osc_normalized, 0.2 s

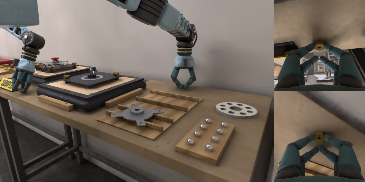R 594 -330 17, 0 0 -100, 49 -87 0, 20, tips 19 -18 130, 19 18 131, -19 8 127, -19 -8 127. L 164 243 24, -42 8 -90, -18 -98 0, 19, tips 18 18 130, 19 -17 131, -19 -10 128, -19 8 127. Base. Camera -182 -669 255, 76 58 -30, 60 -80 -3

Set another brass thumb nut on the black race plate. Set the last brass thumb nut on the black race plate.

[-0.031, 0.028, 0.098, -0.007, 0.001, 0.037, 0.92, 0.000, 0.017, 0.001, 0.000, -0.011, -0.001, 0.000, 0.000, 0.000, 0.000, 0.009, 0.002, 0.019, -0.015, 0.087, -0.001, 0.016, 0.028, 0.92, 0.000, -0.013, 0.000, 0.000, 0.008, -0.002, 0.000, 0.011, 0.000, 0.000, -0.006, 0.003, 0.000, 0.000, 0.000]
